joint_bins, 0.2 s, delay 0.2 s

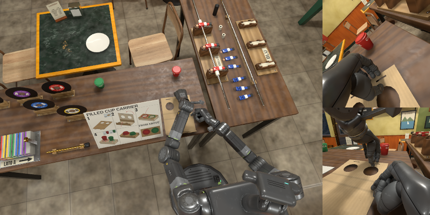R joints 17 10 -33 91 19 -27 42, 530 29 11, 29 69 -66, 93 -5 36, 0, tips 21 44 80, 17 48 124, 6 43 75, -10 40 66, -22 39 60. L joints 50 7 -41 65 11 -62 34, 659 72 27, 14 -1 -99, -99 6 -14, 21, tips 15 -31 124, 21 -65 125, 4 -68 125, -13 -61 122, -28 -63 109. Torso joints 313. Base. Camera 120 331 1357, 35 -7 -93, -19 -98 1

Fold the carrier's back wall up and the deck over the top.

128 128 128 128 128 128 128 0 128 128 128 128 128 128 128 128 128 128 128 128 128 128 128 113 134 128 149 99 140 144 15 128 128 128 128 128 128 128 128 128 128 128 128 128 128 128 128 128 128 128
